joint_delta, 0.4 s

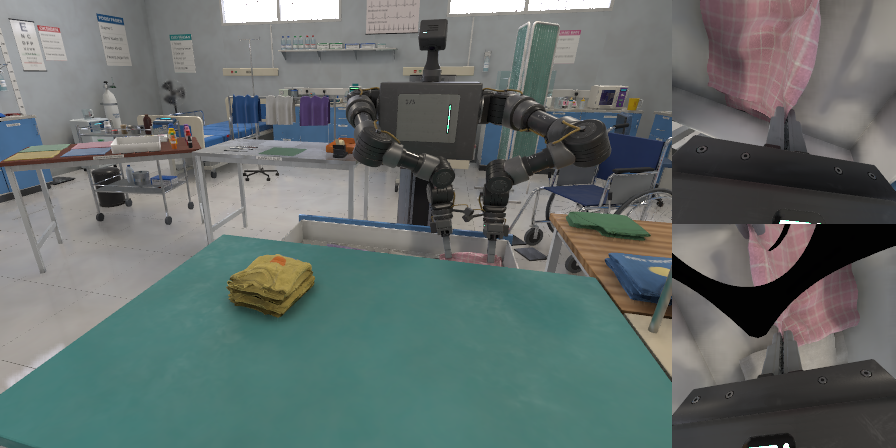R joints 77 -13 -113 95 -62 -34 105, 393 119 718, 27 23 -93, 96 -4 27, 3. L joints 82 33 -124 128 -65 -44 92, 393 251 718, 27 4 -96, -96 0 -27, 3. Torso joints 677. Base. Camera 1576 63 1277, -89 -25 -37, -27 96 0

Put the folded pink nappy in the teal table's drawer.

R466499494478513528476497 L465510503479527530459501 B500500500
